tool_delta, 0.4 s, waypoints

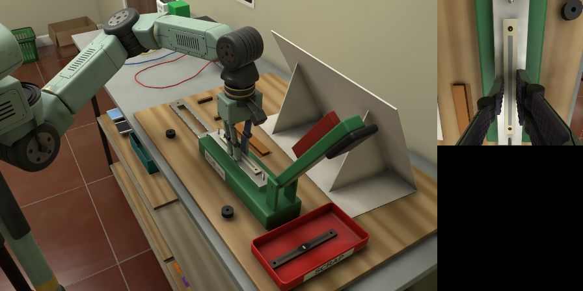R 33 540 688, 0 100 0, -87 0 -49, 15. Camera 638, -2 61 79, 100 3 0

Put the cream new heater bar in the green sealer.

R500500500500500500512
